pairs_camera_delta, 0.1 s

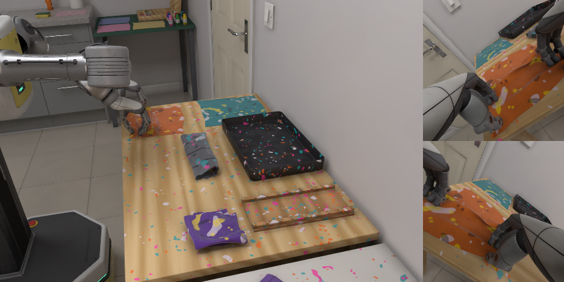R -272 -40 1333, 5 86 51, 97 -16 16, 16, tips 16 36 133, 25 68 135, 7 69 135, -11 64 131. L -316 -127 1486, 7 88 47, -97 16 -16, 34, tips 14 -25 134, 25 -75 135, 6 -76 135, -11 -76 131. Base. Camera 1427, -4 -87 -49

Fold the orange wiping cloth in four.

R: position x=-1 y=+2 z=+1 rotation rx=-0.1 ry=+0.0 rz=+0.1 grip=+5 thumb thumb_x=-1 thumb_y=-4 thumb_z=+1 index index_x=+0 index_y=+1 index_z=+1 middle middle_x=+0 middle_y=+1 middle_z=+1 ring ring_x=+0 ring_y=+6 ring_z=+0 | L: position x=-1 y=+2 z=+1 rotation rx=-3.9 ry=+1.0 rz=-1.5 grip=+3 thumb thumb_x=+0 thumb_y=+3 thumb_z=+0 index index_x=+0 index_y=+0 index_z=+0 middle middle_x=+0 middle_y=+1 middle_z=+0 ring ring_x=+0 ring_y=+0 ring_z=+0 | base forward=+0 left=+0 turn_left=+0.0
